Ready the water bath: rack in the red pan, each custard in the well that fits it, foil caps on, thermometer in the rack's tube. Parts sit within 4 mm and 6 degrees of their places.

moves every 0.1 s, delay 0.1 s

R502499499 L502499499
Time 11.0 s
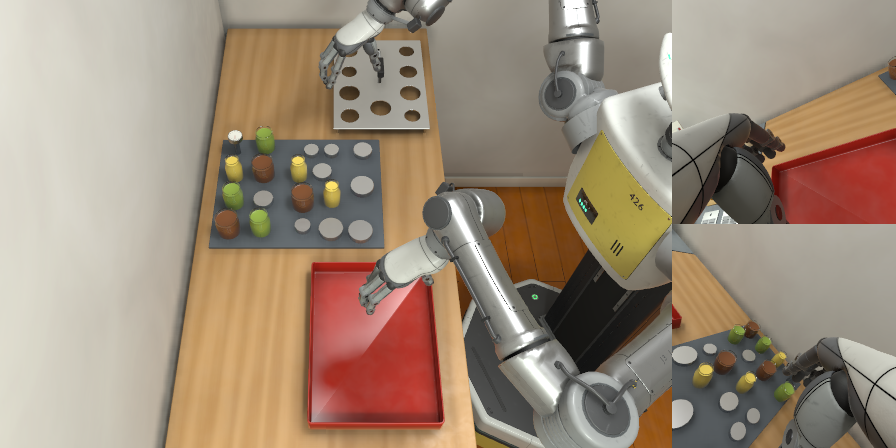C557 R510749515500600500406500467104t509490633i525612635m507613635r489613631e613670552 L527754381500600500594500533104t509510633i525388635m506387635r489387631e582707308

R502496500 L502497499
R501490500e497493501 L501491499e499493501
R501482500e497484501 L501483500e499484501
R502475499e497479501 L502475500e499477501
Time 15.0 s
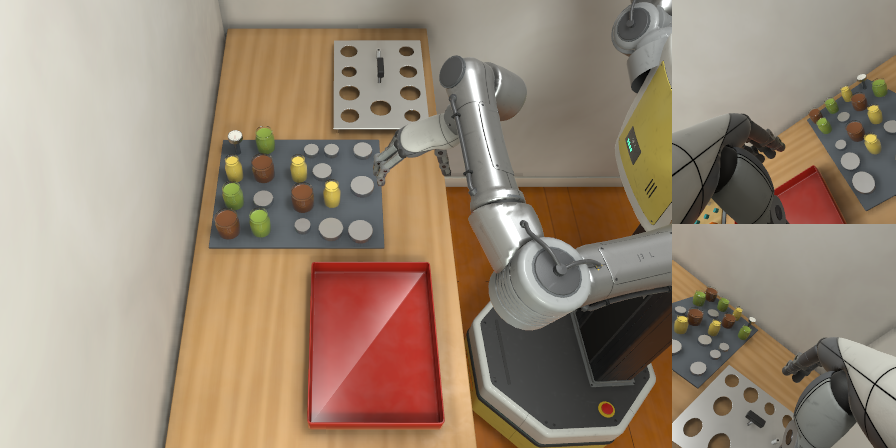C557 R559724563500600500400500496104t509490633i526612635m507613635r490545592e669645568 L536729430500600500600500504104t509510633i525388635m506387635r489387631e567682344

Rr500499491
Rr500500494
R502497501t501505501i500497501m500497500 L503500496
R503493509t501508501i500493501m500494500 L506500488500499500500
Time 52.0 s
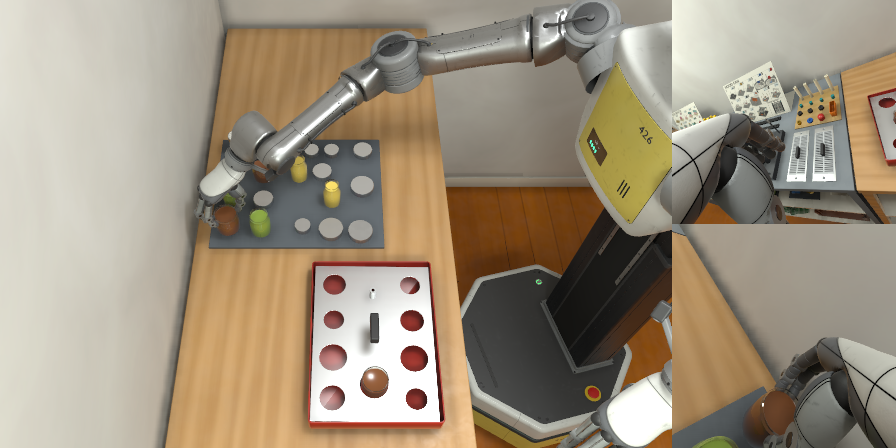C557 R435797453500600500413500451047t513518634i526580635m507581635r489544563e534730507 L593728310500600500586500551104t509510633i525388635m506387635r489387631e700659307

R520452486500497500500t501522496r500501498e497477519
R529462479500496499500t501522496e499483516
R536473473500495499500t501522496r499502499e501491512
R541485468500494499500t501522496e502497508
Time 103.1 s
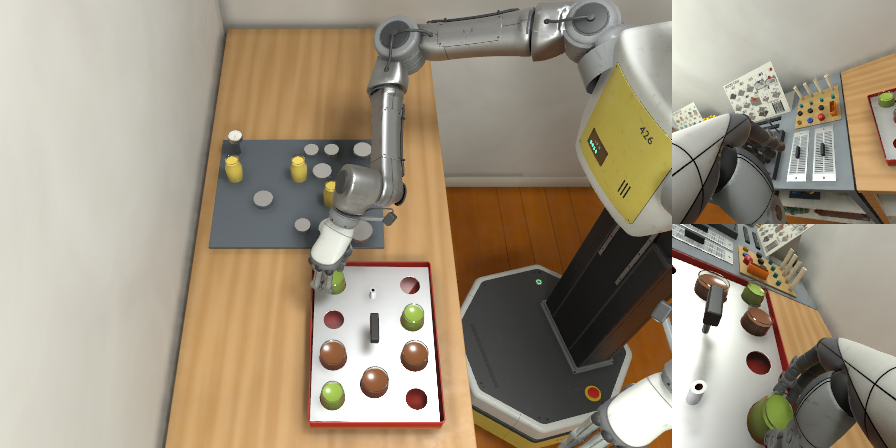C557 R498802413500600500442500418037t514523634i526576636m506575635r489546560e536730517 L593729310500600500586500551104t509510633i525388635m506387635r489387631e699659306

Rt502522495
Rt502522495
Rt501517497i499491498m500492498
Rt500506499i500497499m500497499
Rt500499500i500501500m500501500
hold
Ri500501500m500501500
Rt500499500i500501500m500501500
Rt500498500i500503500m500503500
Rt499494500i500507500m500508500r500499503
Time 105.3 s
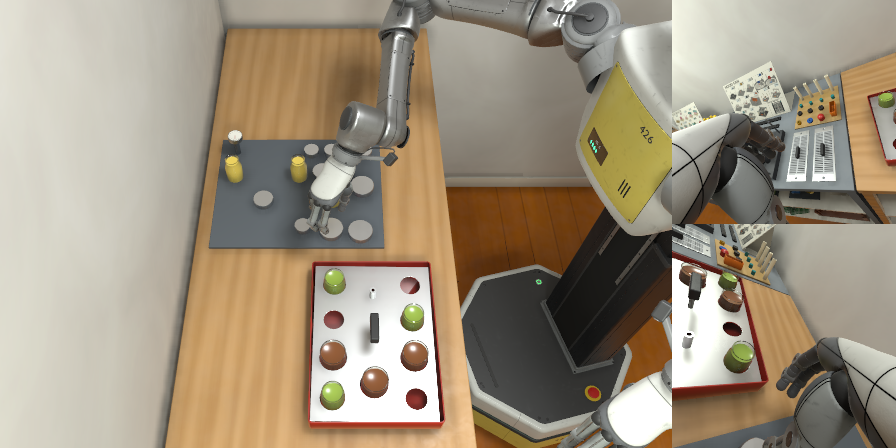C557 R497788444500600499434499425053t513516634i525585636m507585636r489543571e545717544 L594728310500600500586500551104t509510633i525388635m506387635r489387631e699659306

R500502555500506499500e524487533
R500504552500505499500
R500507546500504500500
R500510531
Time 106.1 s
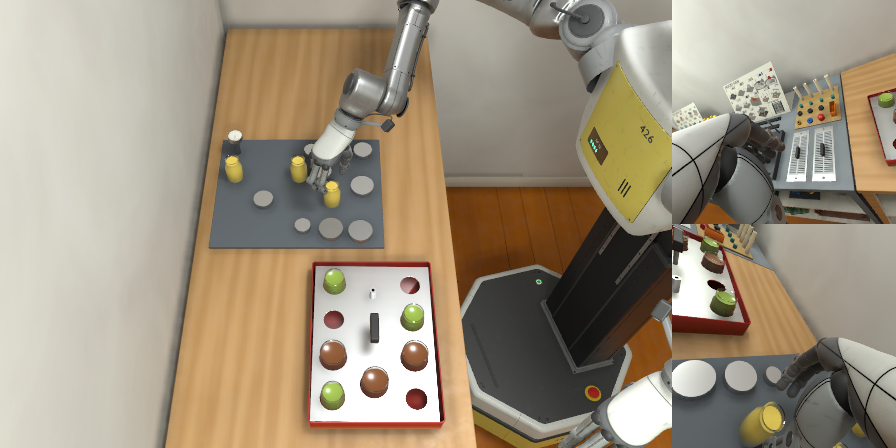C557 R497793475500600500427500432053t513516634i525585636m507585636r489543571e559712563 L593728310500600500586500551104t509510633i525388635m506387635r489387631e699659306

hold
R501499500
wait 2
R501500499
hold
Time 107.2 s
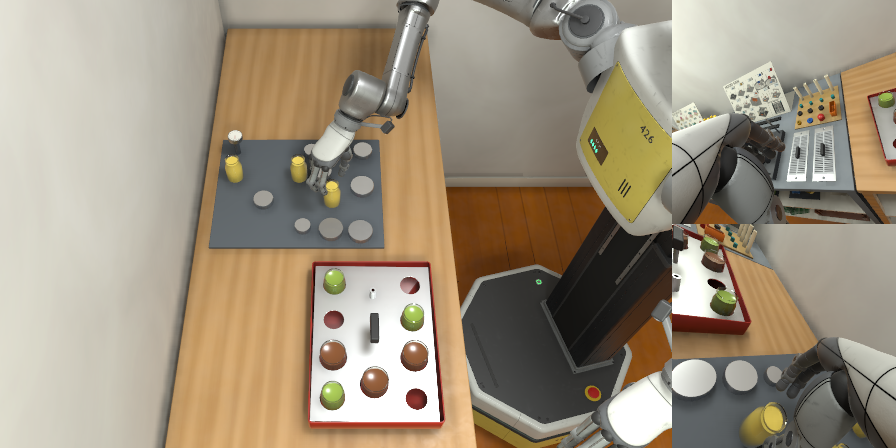C557 R497795474500600500427500431049t513518634i525583636m507583636r489543571e559713563 L594728310500600500586500551104t509510633i525388635m506387635r489387631e699659306

R501511501t501504500i500495500m500494500
R501505501t501504500i500494500m500494500
R501502501t501504500i500494500m500494500
Rt501504500i500494500m500494500
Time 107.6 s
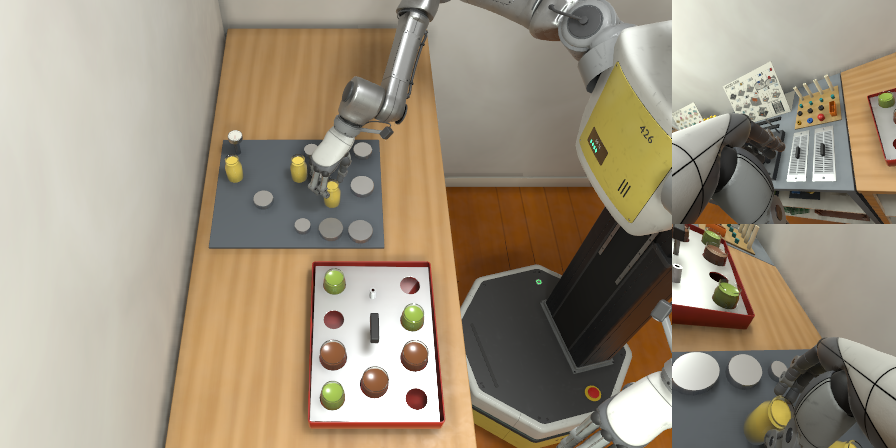C557 R497799474500600500427500431036t514524634i525576636m507576636r489543571e559716562 L593728310500600500586500551104t509510633i525388635m506387635r489387631e699659306

Rt501504500i500494500m500494500
Rt501504500i500494500m500494500
Rt500501500i500499500m500498500
Rt501509498i500496499m499496498r500500499
Rt502518495i499493497m499493496r500500497
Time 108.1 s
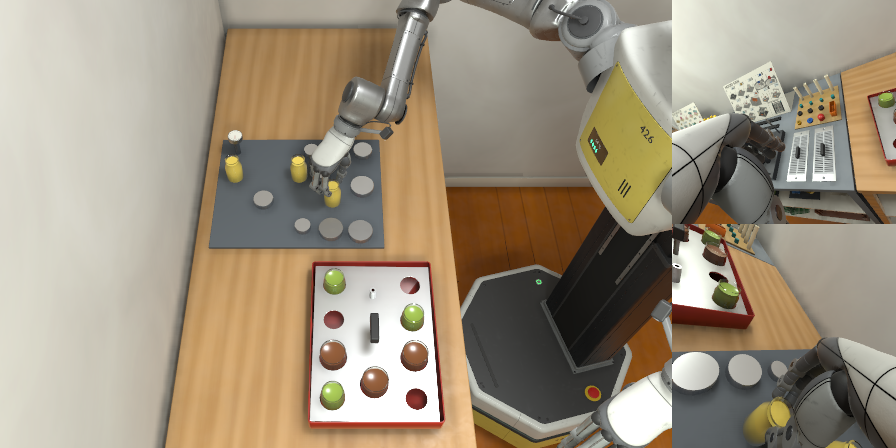C557 R497799474500600500427500431029t514525635i526570636m507571636r489543571e559716562 L593728310500600500586500551104t509510633i525388635m506387635r489387631e699659306

Rt502523493i499490496m499490495
Rt502521494r500500497
Rt502521494i498488497m500489496r500500497
R501497500t502521494r500500497
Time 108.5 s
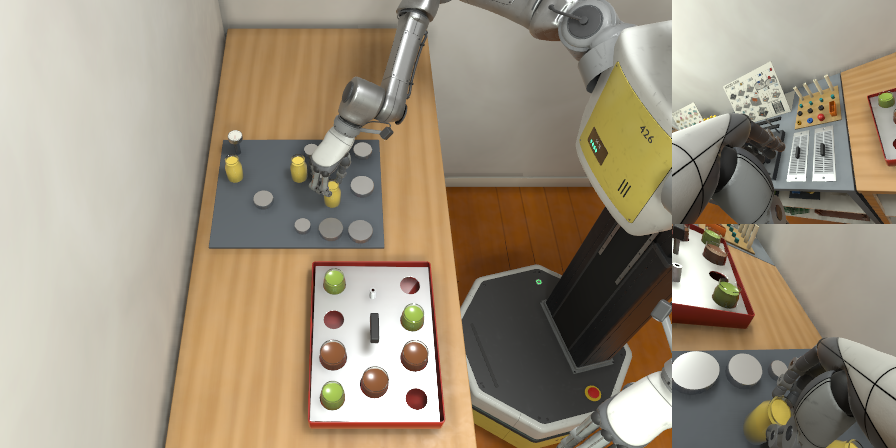C557 R497799475500600500427500432026t515528634i526570635m506571635r489543567e559717562 L593728310500600500586500551104t509510633i525388635m506387635r489387631e699659306

R501491500t501521494r500500497
R501482499t501521494r500501497
R503471493t501521494r500501497
R506463485500499500500t501521494
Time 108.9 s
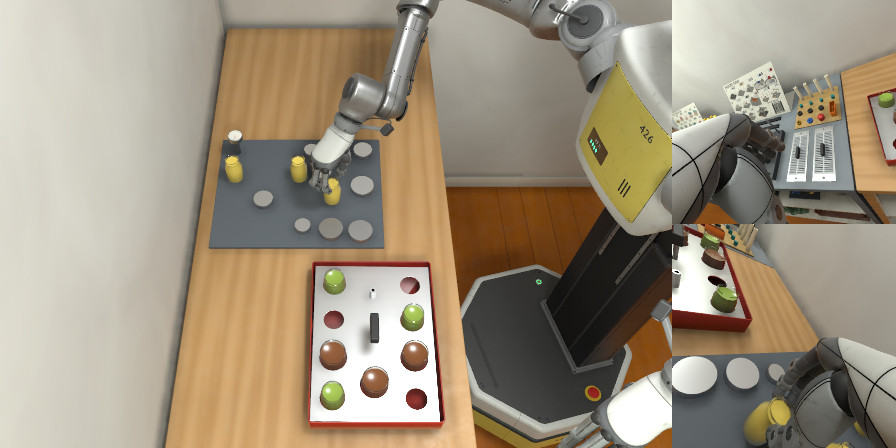C557 R497795474500600500427500432027t515528634i526570636m507570635r489544563e559715562 L593728310500600500586500551104t509510633i525388635m506387635r489387631e699659306

R511462473500498500500t501521494r500501498e488482490
R514464462501497500500t501521494
R516471454501496499500t501521494r500502499
R517478450500495499500t501521494
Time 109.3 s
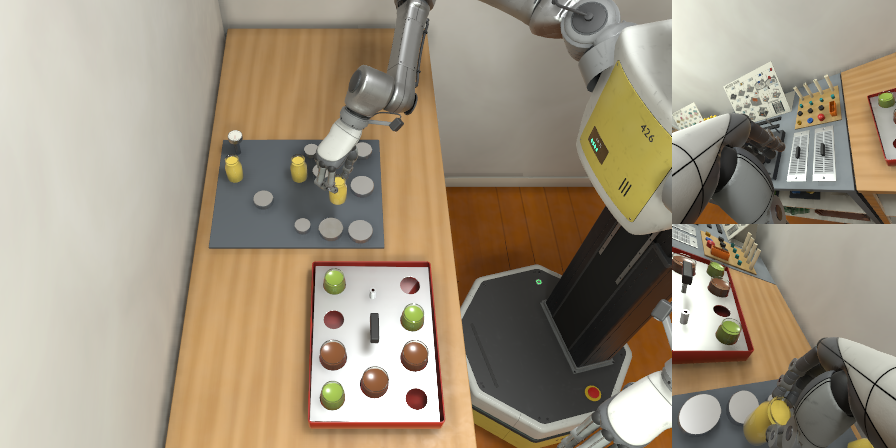C557 R501780462500600500429500429026t515528634i526570636m507570635r489545561e556708559 L594728310500600500586500551104t509510633i525388635m506387635r489387631e699658306

R518483448500495500500t501521494
R519487448500494500500t501521494e475505466
R519489447499494500500t501521494e475505462
R519492447499493500500t501521494e476507458
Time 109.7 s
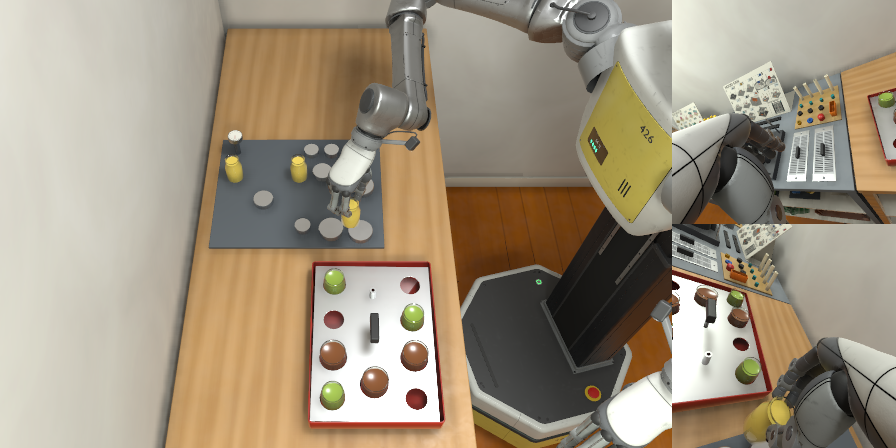C557 R508774440500600501435500424026t515528634i526570636m507570635r489546560e546709547 L593728310500600500586500551104t509510633i525388635m506387635r489387631e699659306

R519494447499493500500t501521494e478508456
R519496447500493500500t501521494
R519496447500493500500t501521494
R520498447499493500500t501521494
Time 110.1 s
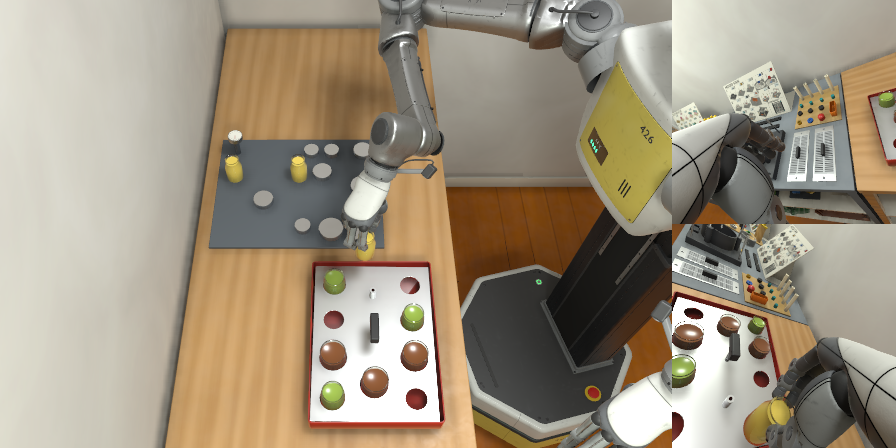C557 R516772418500600501443501418026t515528634i526570636m507570635r489546560e537712530 L593728310500600500586500551104t509510633i525388635m506387635r489387631e699659306

R519498447499493501500t501521494
R519498447499494501500t501521494e489504447
R519498447499494500500t501521494
R520499447499493500500t501521494
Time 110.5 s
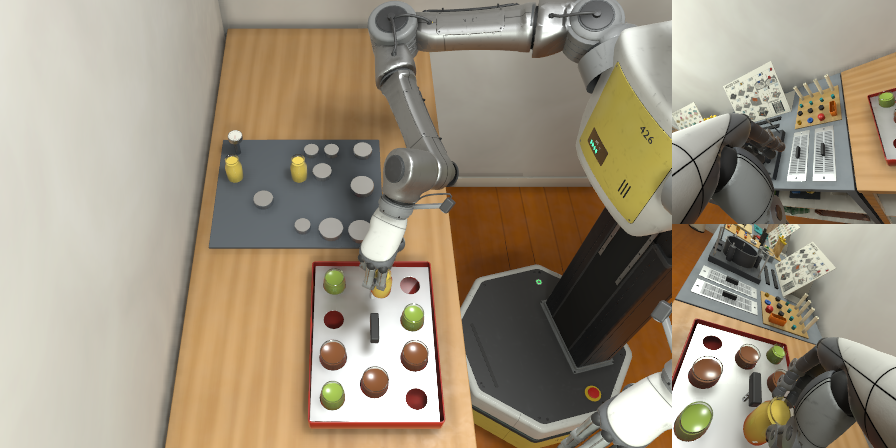C557 R523772395500600500450500413026t515528634i526570636m507570635r489546560e531715509 L594728310500600500586500551104t509510633i525388635m506387635r489387631e699659306

R519500448499493500500t501521494
R519500448499494501500t501521494
R519503448499495501500t501521494e504502447
R519505448499495501500t501521494e507502447
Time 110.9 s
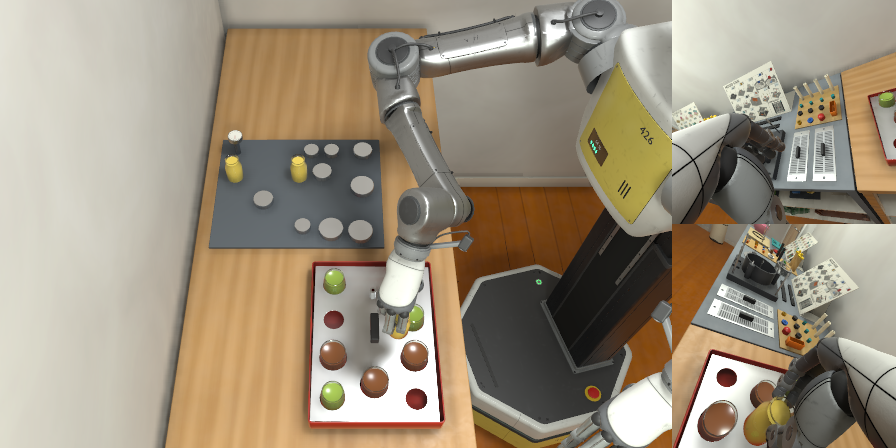C557 R530773376501600500458501409026t515528634i526570636m507570635r489546560e530717488 L594728309500600500586500551104t509510633i525388635m506387635r489387631e699659306

R518511450499495500500t500521494e511508449
R517516454499496500500t500521494
R513523464499497500500t500521494
R508527477499498501500t500521494
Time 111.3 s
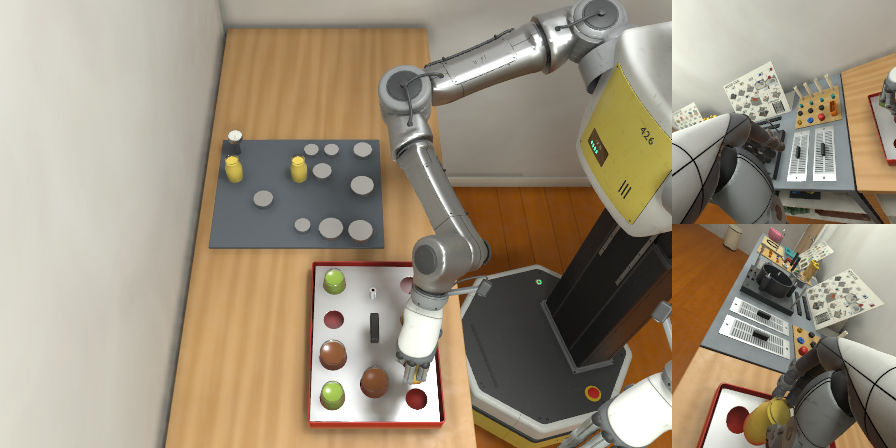C557 R538779352501600501465501406026t515528634i526570636m507570635r489546560e534719466 L594728309500600500586500551104t509510633i525388635m506387635r489387631e699659306

R504525490t500521494
R501518498t500521494
R500510502t500521494
Rt500521494
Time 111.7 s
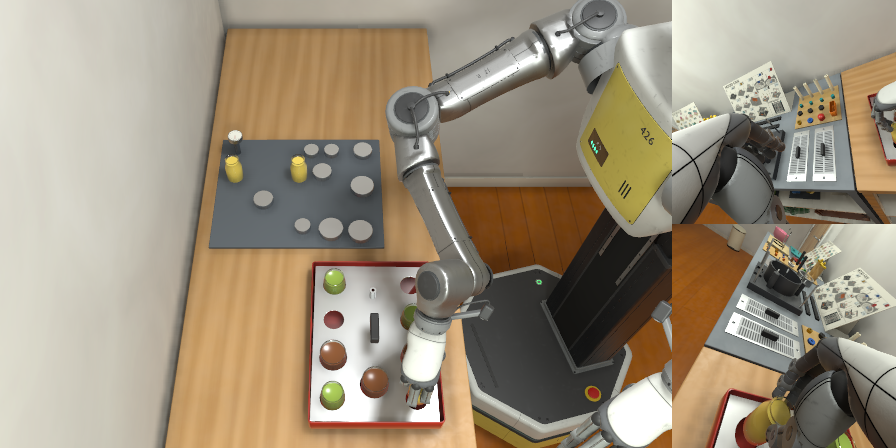C557 R539788348500600501466501406027t515528634i526570636m507570635r489546560e538726460 L593728310500600500586500551104t509510633i525388635m506387635r489387631e699659306

Rt500521494
Rt500521494
Rt500521494m500490497
Rt500521494i498488496
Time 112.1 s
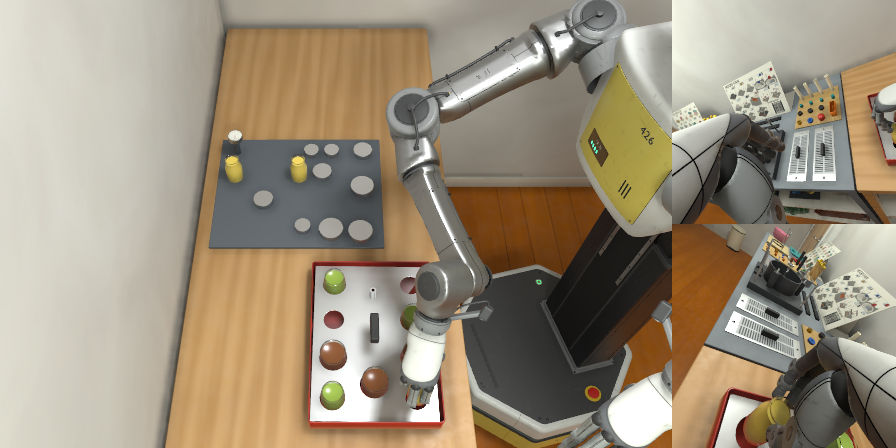C557 R539789347500600500466500406027t515528634i526570636m507570635r489546560e538727460 L594728309500600500586500551104t509510633i525388635m506387635r489387631e699659306

R501498503t500521494
R501498503t500521494
Rt500521494
Rt500521494
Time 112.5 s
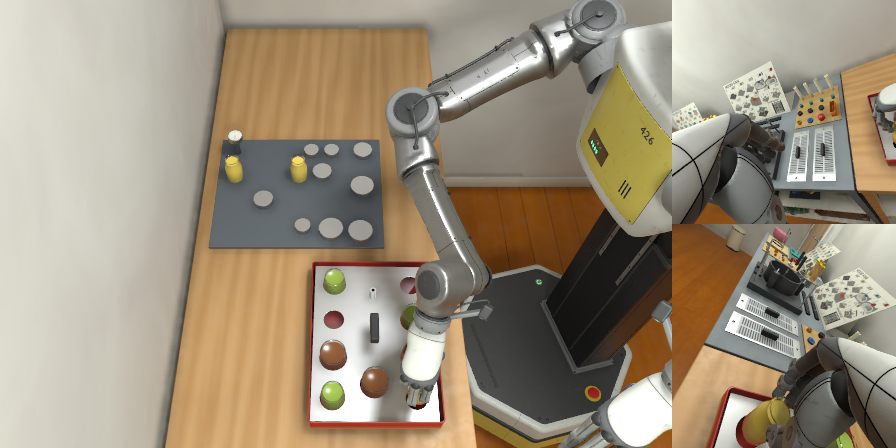C557 R539788348500600500466500406027t515528634i526570635m507570636r489546560e538727460 L594728310500600500586500551104t509510633i525388635m506387635r489387631e699659306

Rt500521494
Rt500521494
R500501501t500521494
R500505501t500521494
R500509501t500521494
R501511501t500521494
R501511501t500521494
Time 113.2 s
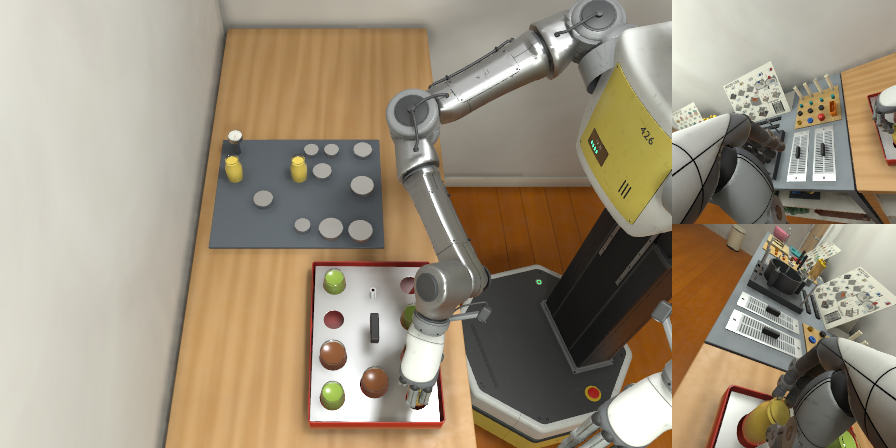C557 R539790348500600500466500406027t515528634i526570635m507570636r489546560e539728460 L594728310500600500586500551104t509510633i525388635m506387635r489387631e699659306

R500510501t500521494
R501511502t500521494
R501514502t500521494
R501513502t500521494e503506497
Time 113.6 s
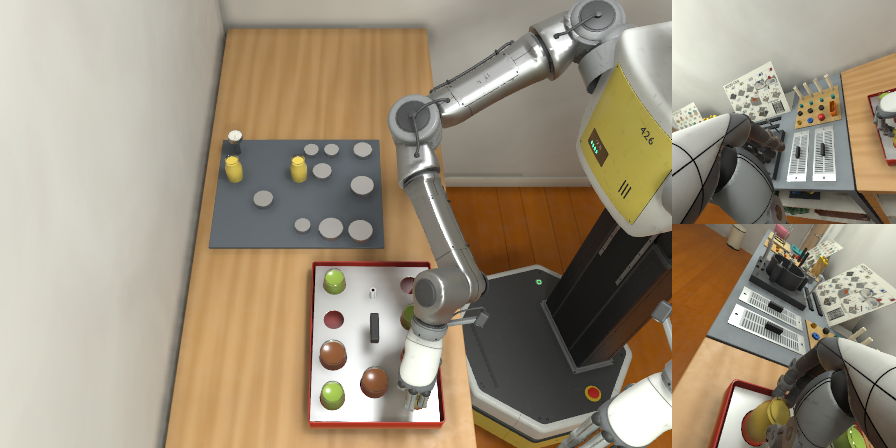C557 R539796348500600500466500406027t515528634i526570635m507570636r489546560e540732460 L594728310500600500586500551104t509510633i525388635m506387635r489387631e699659306

R501508501t500521494
R502504501t499521494
Rt499521494
Rt499521494
